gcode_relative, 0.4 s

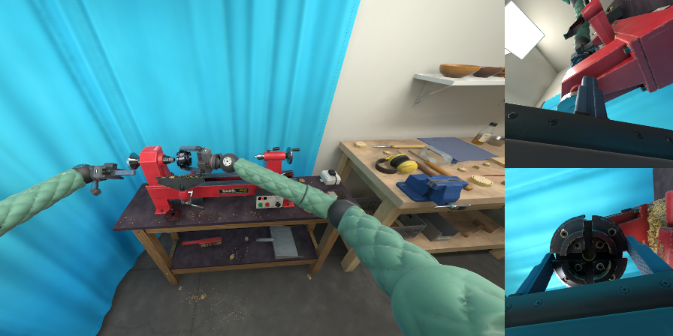R 822 246 288, 25 97 -1, -1 -1 -100, 102. L 788 482 249, -4 -100 0, 71 -3 -71, 0. Base. Head -5 36. Camera 153 -1 719, 80 -7 -60, -9 -100 1

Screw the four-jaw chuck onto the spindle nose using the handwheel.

T1 G91 G1 X0.4 Y4.9 Z-0.8 A-0.7 B5.6 C-5.4 S92.8
T2 G91 G1 X-1.3 Y0.6 Z0.3 A0.0 B0.0 C0.0 S0.1
